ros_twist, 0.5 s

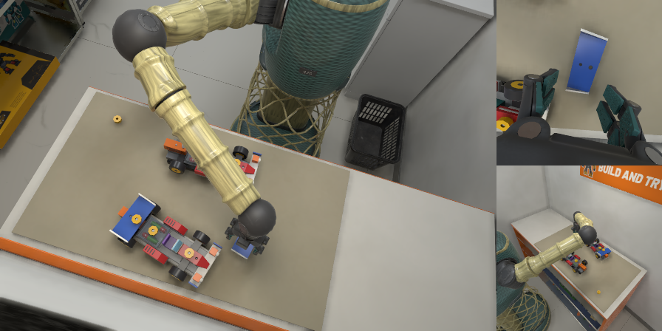R 795 -53 103, 0 -1 -100, 24 97 -1, 76. Base. Camera 1020 -95 1083, -42 -1 -91, -26 96 11

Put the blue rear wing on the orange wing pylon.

twist: {linear: {x: 0.006, y: 0.005, z: -0.004}, angular: {x: 0.00, y: 0.00, z: 0.02}}
gripper: {position: 0.076}
cmd_vel: {linear: {x: 0.000, y: 0.000}, angular: {z: 0.000}}
